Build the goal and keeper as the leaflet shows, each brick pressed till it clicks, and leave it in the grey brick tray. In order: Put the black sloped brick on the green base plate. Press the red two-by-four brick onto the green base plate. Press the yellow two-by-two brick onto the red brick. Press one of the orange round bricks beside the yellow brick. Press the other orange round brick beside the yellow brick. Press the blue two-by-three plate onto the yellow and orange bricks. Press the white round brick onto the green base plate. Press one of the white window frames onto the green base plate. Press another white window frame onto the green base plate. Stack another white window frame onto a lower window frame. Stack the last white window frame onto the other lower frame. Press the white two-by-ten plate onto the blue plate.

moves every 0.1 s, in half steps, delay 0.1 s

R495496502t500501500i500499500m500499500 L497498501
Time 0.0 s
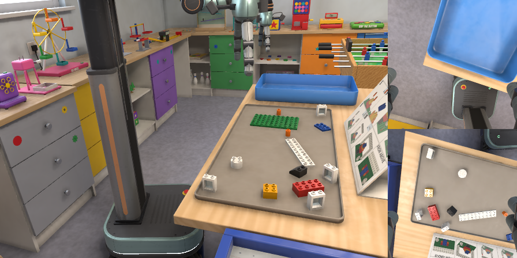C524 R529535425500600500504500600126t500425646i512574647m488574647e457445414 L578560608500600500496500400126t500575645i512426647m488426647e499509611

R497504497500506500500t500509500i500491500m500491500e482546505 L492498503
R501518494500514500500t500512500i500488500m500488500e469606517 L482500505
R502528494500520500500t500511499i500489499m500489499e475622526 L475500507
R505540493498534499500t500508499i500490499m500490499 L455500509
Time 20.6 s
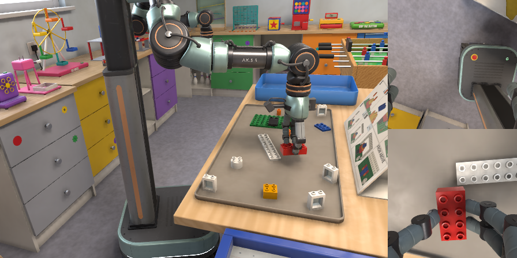C524 R565597444500600499503501600026t500478645i512521647m488521646e486530449 L513586621500600500505500400126t500575645i512426647m488426647e434529633

R500486631503526499500
R502486627500524500500
R503486630500522500500
R504486628500522500500
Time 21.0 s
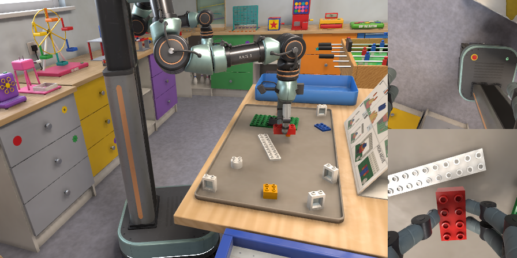C524 R565595471500600500522500598026t500478645i512521647m488521646e486539471 L513586621500600500505500400126t500575645i512426647m488426647e434529633

R502488621500518500500
R501492609502514501500
R498502586502510501500
R499514554500506500500
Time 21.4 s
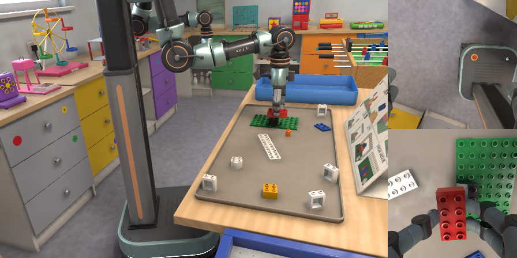C524 R566593496500600500534500594026t500478645i512521647m488521646e487541494 L513586621500600500505500400126t500575645i512426647m488426647e434529633

R499516528
R500508509
hold
hold
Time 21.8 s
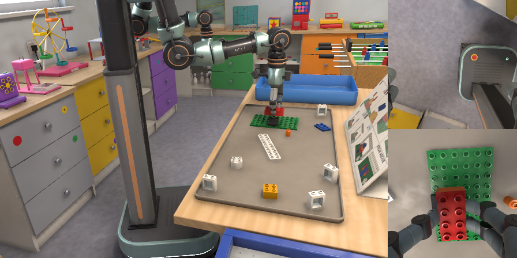C524 R566595501500600500535500594026t500478645i512521647m488521646e487541498 L513586621500600500505500400126t500575645i512426647m488426647e434529633

hold
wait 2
R496500498
hold
hold
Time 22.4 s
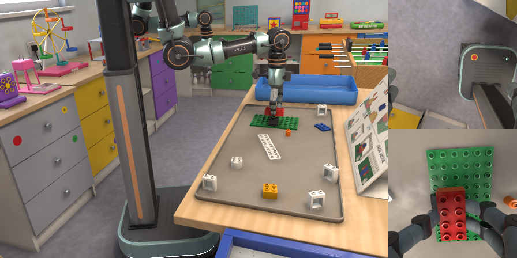C524 R566596501500600500535500594026t500478645i512521647m488521646e487541497 L513586621500600500505500400126t500575645i512426647m488426647e434529633

hold
R499504497501502498500
R500510496503502499500
R500510496
R499506497
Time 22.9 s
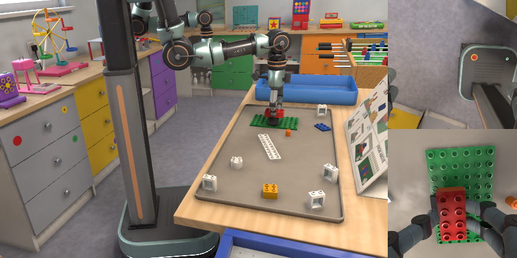C524 R566597501500600501536499593026t500478645i512521647m488521646e487541496 L513586621500600500505500400126t500575645i512426647m488426647e434529633

R500502500
R500502500
hold
R499502502
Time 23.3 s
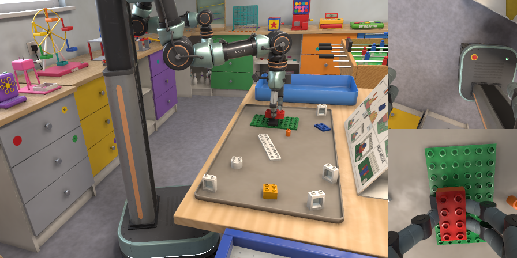C524 R566598501500600501536499593026t500478645i512521647m488521646e487541496 L513586621500600500505500400126t500575645i512426647m488426647e434529633

R497500503
R495500502
R494500498
R495500496
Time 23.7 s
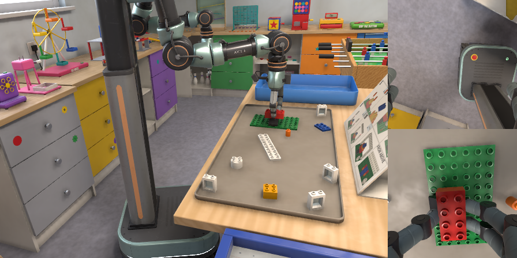C524 R566598501500600501536499593026t500478645i512521647m488521646e487541496 L513586621500600500505500400126t500575645i512426647m488426647e434529633

R496500494
R498500495
R502500496
R503500499
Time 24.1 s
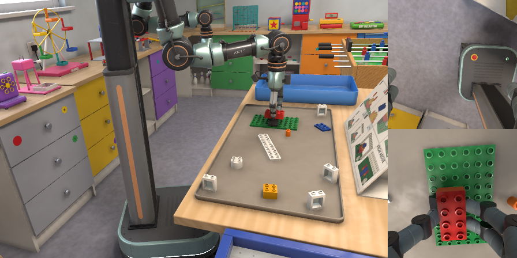C524 R566598501500600501536499593026t500478645i512521647m488521646e487541496 L513586621500600500505500400126t500575645i512426647m488426647e434529633

R500500500
R498502499
R498508499
R497512497
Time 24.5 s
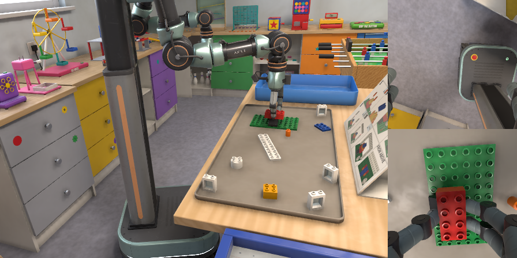C524 R566598501500600501536499593026t500478645i512521647m488521646e487541496 L513586621500600500505500400126t500575645i512426647m488426647e434529633

R497514497
R495514496
hold
Rt500522491i500479492m500480493
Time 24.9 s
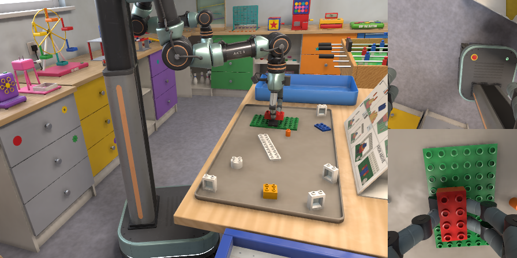C524 R566599500501600501536499593025t500479644i512521647m488522646e487541496 L513586621500600500505500400126t500575645i512426647m488426647e434529633

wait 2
R497506497t500512496i500489497m500490497
R497502497t500501500i500499500m500499500
R497500497t500498500i500501500m500501500
R497498497t500497500i500502500m500502500
R497494497t500496500i500503500m500503500
